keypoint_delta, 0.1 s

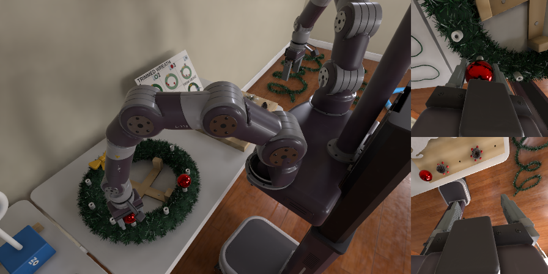R 405 587 1038, 0 100 0, 67 0 74, 94. L -249 785 403, 0 100 -1, 81 1 59, 56. Base. Camera 1652, 0 70 72, 100 0 0

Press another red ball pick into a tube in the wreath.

R500500500 L499494500494499495510500506 B500500500
